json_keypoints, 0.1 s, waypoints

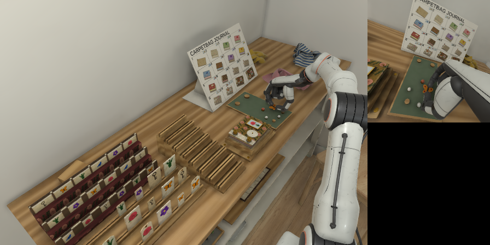R 487 -555 835, 5 20 -98, 96 -26 0, 7, tips 24 45 155, 26 83 157, 9 64 89, -14 60 79, -31 59 72. Base. Camera 92 474 1634, 52 -56 -65, -75 -66 -3
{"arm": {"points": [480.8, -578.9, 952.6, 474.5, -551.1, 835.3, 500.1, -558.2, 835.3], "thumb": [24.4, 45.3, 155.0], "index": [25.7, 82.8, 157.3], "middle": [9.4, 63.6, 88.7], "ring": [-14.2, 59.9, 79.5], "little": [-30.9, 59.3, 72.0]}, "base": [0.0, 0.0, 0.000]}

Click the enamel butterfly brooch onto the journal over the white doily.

{"arm": {"points": [477.5, -570.8, 955.7, 474.2, -543.9, 838.3, 494.4, -549.6, 838.3], "thumb": [25.2, 51.2, 152.7], "index": [26.5, 77.9, 155.2], "middle": [9.4, 63.7, 88.7], "ring": [-14.4, 60.3, 79.3], "little": [-30.3, 59.3, 71.9]}, "base": [0.0, -0.1, 0.000]}
